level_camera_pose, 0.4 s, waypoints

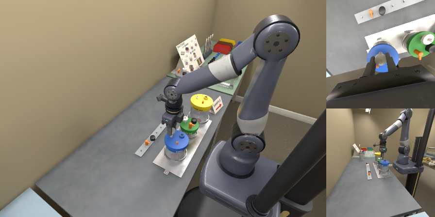R 50 579 556, 0 100 0, 51 0 86, 30. Base. Camera 1636, 1 63 78, 100 -2 0
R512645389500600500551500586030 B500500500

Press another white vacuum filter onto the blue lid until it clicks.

R512646389499600500551500586020
